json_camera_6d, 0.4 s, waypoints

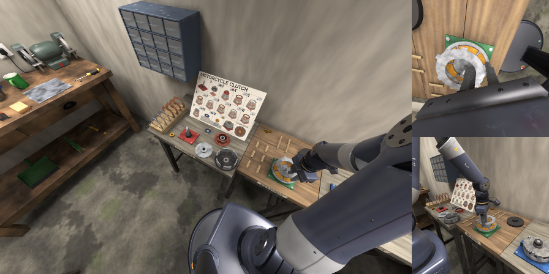R 413 186 655, 0 58 82, -2 82 -58, 25. Base. Camera 715, 0 -58 -81
{"arm": {"position": [0.413, 0.186, 0.655], "rotation": [1.000, 0.020, -0.009, -0.021, 0.816, -0.578], "gripper": 0.025}, "base": [0.000, 0.000, 0.000]}

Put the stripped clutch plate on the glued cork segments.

{"arm": {"position": [0.412, 0.199, 0.666], "rotation": [1.000, 0.019, -0.009, -0.021, 0.816, -0.578], "gripper": 0.016}, "base": [0.000, 0.000, 0.000]}
